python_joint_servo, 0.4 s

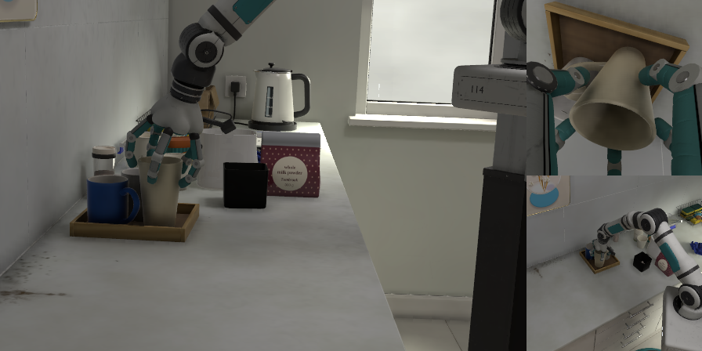R joints 41 54 81 -21 29 -26, 558 -486 125, 10 -32 -94, 99 5 9, 90, tips 0 -53 146, 51 -16 146, 31 43 146, -31 43 146, -51 -16 147. Torso joints 781. Camera 1503 757 429, -69 -70 -20, -72 69 4
arm.servo_j([0.709, 0.941, 1.422, -0.373, 0.509, -0.445])
arm.gripper.move(0.090)
arm.move_thumb(0.000, -0.053, 0.146)
arm.move_index(0.051, -0.016, 0.146)
arm.move_middle(0.031, 0.043, 0.146)
arm.move_ring(-0.031, 0.043, 0.146)
arm.move_little(-0.051, -0.016, 0.147)
torso.move(0.781)

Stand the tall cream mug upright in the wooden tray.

arm.servo_j([0.704, 0.732, 1.633, -0.375, 0.510, -0.437])
arm.gripper.move(0.103)
arm.move_thumb(0.000, -0.060, 0.146)
arm.move_index(0.057, -0.019, 0.146)
arm.move_middle(0.036, 0.049, 0.147)
arm.move_ring(-0.036, 0.049, 0.146)
arm.move_little(-0.058, -0.019, 0.146)
